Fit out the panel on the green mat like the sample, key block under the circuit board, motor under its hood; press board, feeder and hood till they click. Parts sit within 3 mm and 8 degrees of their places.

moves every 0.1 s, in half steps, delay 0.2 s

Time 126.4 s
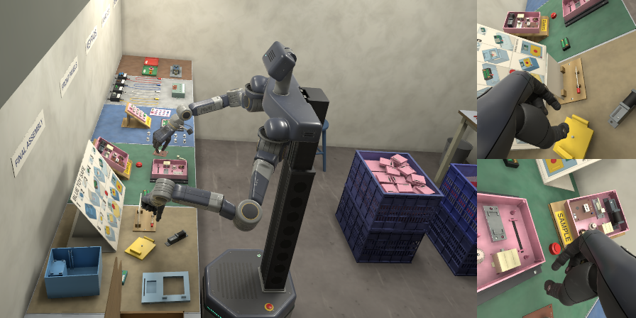C532 R434792719484597518427500431008t515531624i515563626m506544574r490541566l479539560e527731766 L451773567499600500543500410011t515472624i515434625m507457574r490460566l479461560e535733532

hold
hold
R523504516496484496500t500497500i500502500
R545510534491468489500
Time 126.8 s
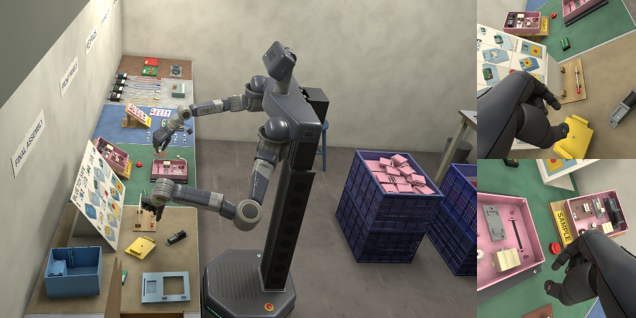C532 R434792719484597518427501432008t515531624i515563626m506544574r490541566l479539560e529735764 L451773567499600500543500410011t515472624i515434625m507457574r490460566l479461560e535733532

R562516552487454485500t500498500
R573520559486444481500
R568520552488446481500
R557522541489456483500
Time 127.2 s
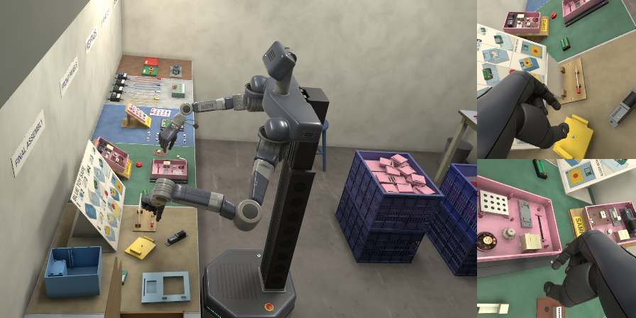C532 R445795727489599508448501415011t515528624i515565626m506544574r490541566l479539560e534734766 L451773567499600500543500410011t515472624i515434625m507457574r490460566l479461560e535733532

R538518525495470488500
R519514512499484492500
R508506505
R504502502
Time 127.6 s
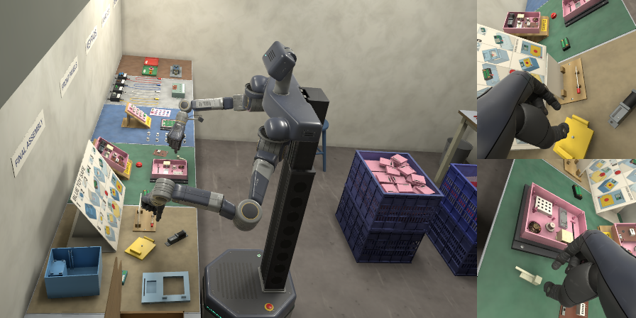C532 R455799734498600500474499403011t515528624i515565626m506544574r490540566l479539560e534734766 L451773567499600500543500410011t515472624i515434625m507457574r490460566l479461560e535733532

R504500500500500500500
hold
R502500500
R502512500
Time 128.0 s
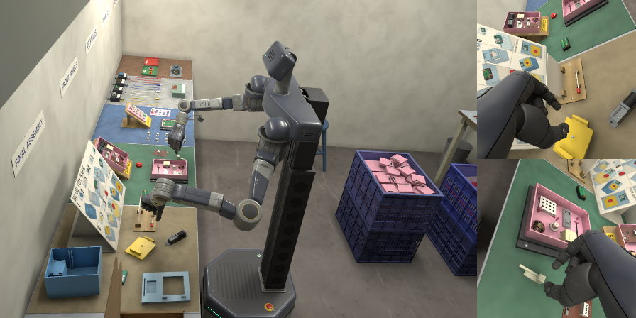C532 R456800735500600500475499403011t515528624i515565626m506544574r490541566l479539560e534734766 L451773567499600500543500410011t515472624i515434625m507457574r490460566l479461560e535733532

R504524498500498500500
R504530496e492506495
R502532498
R502524500
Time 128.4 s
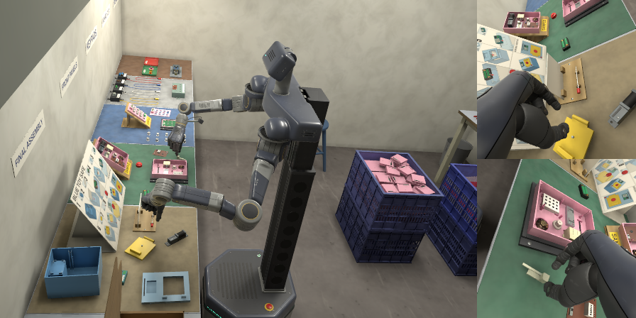C532 R456804734500600500476499403011t515528624i515565626m506544574r490540566l479539560e534736765 L451773567499600500543500410011t515472624i515434625m507457574r490460566l479461560e535733532

R502516500
hold
hold
R502498498
